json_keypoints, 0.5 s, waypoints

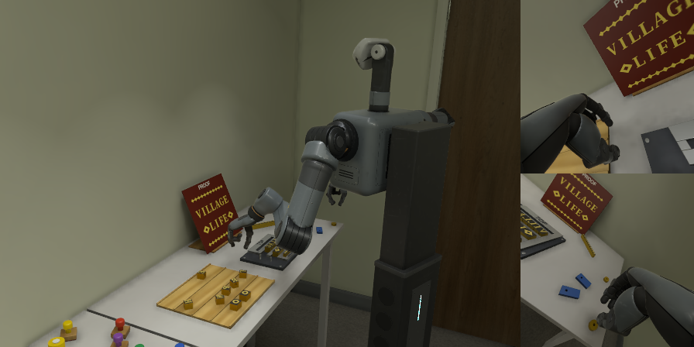R 458 -313 926, 2 0 -100, 92 40 2, 16, tips 17 31 124, 25 63 125, 6 63 125, -13 41 67. L 427 265 888, 3 1 -100, -73 -68 -3, 19, tips 16 -21 124, 26 -71 125, 6 -43 75, -13 -40 66. Base. Camera -853 1256 1613, 73 -62 -27, -64 -77 2
{"right": {"points": [456.2, -313.0, 1046.2, 442.1, -320.2, 925.9, 474.8, -305.8, 926.5], "thumb": [16.7, 30.7, 123.9], "index": [25.0, 63.0, 124.7], "middle": [5.6, 62.9, 124.8], "ring": [-13.1, 40.5, 66.8]}, "left": {"points": [423.3, 264.0, 1007.7, 412.6, 251.6, 887.2, 441.5, 278.3, 888.3], "thumb": [16.2, -21.5, 123.9], "index": [25.7, -71.2, 125.1], "middle": [5.6, -43.5, 74.7], "ring": [-13.1, -40.5, 66.2]}, "base": [0.0, 0.0, 0.000]}

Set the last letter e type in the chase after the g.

{"right": {"points": [456.0, -312.7, 1046.0, 441.9, -320.0, 925.8, 474.7, -305.6, 926.4], "thumb": [16.8, 30.8, 123.9], "index": [24.9, 63.1, 124.7], "middle": [5.6, 63.0, 124.8], "ring": [-13.3, 40.5, 66.2]}, "left": {"points": [417.6, 377.1, 1010.7, 407.3, 365.4, 890.1, 434.8, 393.7, 891.5], "thumb": [16.1, -21.0, 123.0], "index": [25.4, -71.3, 125.1], "middle": [5.6, -43.4, 74.9], "ring": [-13.3, -40.4, 66.0]}}
